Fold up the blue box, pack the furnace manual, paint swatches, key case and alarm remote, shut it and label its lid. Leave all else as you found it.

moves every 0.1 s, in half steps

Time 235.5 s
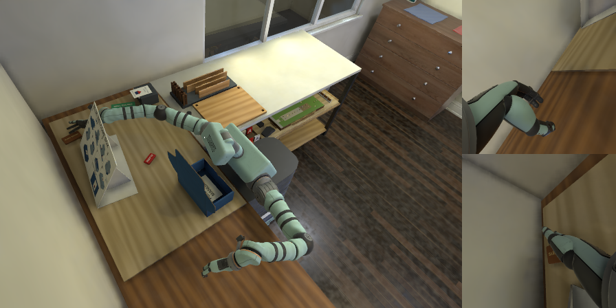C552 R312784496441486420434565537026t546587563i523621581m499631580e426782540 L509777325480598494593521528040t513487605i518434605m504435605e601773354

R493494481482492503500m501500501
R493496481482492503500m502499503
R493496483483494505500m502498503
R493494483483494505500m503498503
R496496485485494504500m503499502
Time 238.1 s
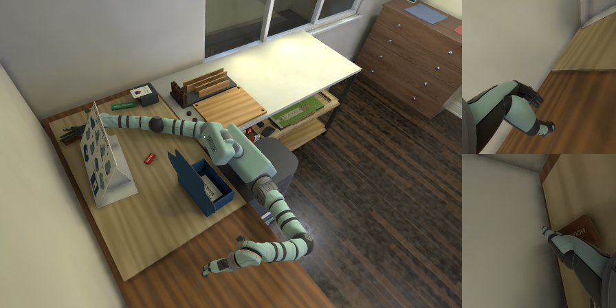C552 R308784488448463423432573511023t546587563i523621581m507626589e422789523 L509777325480598494594521528040t513487605i518434605m504435605e601773354

Rm494504495
Rm493504495
Rm493506493
R505498503m493506492
R510498507500500494500m492505493
R516498512504498491500m493505493
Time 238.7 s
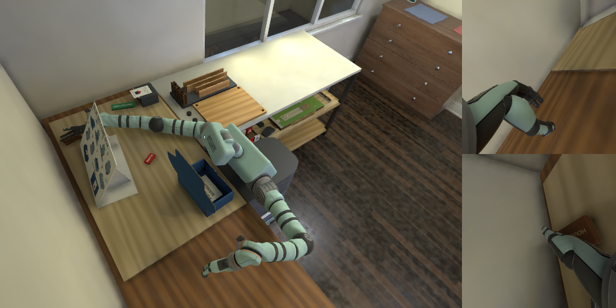C552 R309784489448464423433573511024t546587563i523621581m505626588e422789525 L509777324480598494593521528040t513487605i518434605m504435605e601773354

R519498515505498488500m493507492
R519498515505500488500
R517500516505500488500m494507490
R517502516506498490500m494506491
R524504518508498491500m494507490
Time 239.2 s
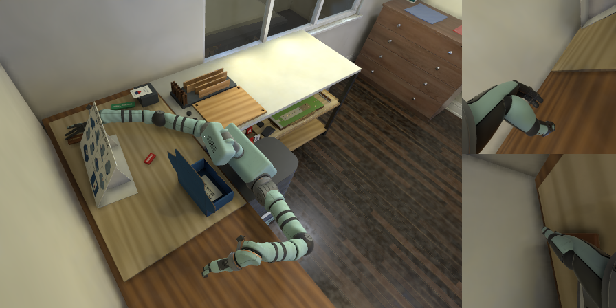C552 R313783492446471421438577513023t546587563i523621581m503626588e424787534 L509777324480598494593521528040t513487605i518434605m504435605e601773354

R531504522510500493500m494509489
R531504522510500493500
R531504522510498493500m493509488
R531506522511498495500m493508489
R531506522511500495500
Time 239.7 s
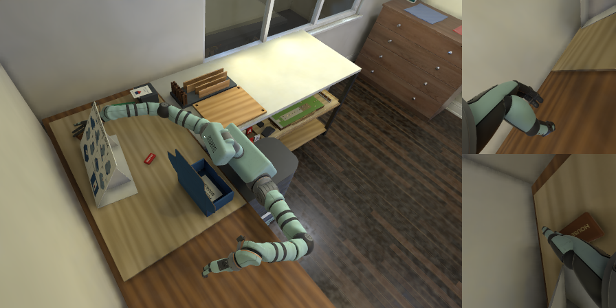C552 R320783496446479418440578520024t546587563i523621581m504627588e429783548 L509777324480598494593521528040t513487605i518434605m504435605e601773354

R531506522510500493500m493509488
R532506524510498493500
R532506524510498493500m493510485
R529502521510500493500m496507489
hold
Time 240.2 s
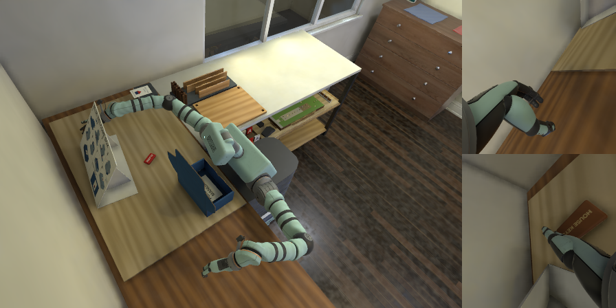C552 R327785501446488416442577526026t546587563i523621581m501632582e436776556 L509777325480598494593521528040t513487605i518434605m504435605e601773354

Rm498505492
Rm498504494
Rm498503495
Rm499502496
R500496506503500497500
R496494507505498496500m499501497
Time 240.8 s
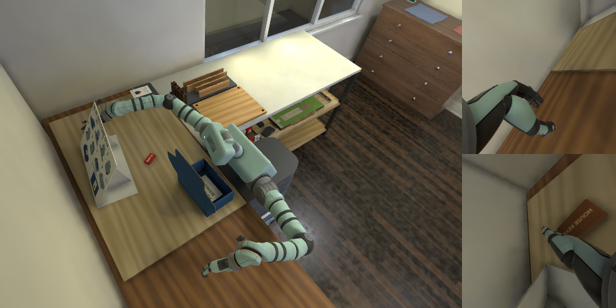C552 R328784502446492416443577529027t546587563i523621581m502632581e436776556 L509777325480598494593521528040t513487605i518434605m504435605e601773354

R493490506505498496500m500500499
R495490504505500495500m501498502
R499492502503500497500m502498504
Rm502496506
Rm502498504
